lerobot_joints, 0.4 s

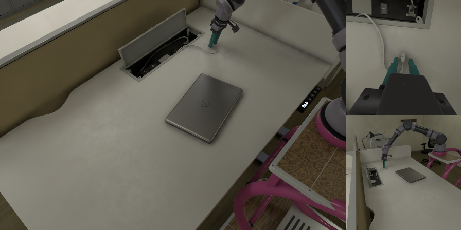R joints 31 63 20 78 -34 37 -12, 917 -321 19, 21 0 -98, 0 -100 0, 28. Camera 267 671 922, 43 -45 -79, -74 -68 -2
{"j1.pos": 31.0, "j2.pos": 63.1, "j3.pos": 19.9, "j4.pos": 77.8, "j5.pos": -34.5, "j6.pos": 36.7, "j7.pos": -12.3, "grip.pos": 35}

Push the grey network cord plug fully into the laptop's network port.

{"j1.pos": 30.9, "j2.pos": 63.4, "j3.pos": 19.8, "j4.pos": 77.7, "j5.pos": -34.4, "j6.pos": 36.4, "j7.pos": -12.3, "grip.pos": 0}
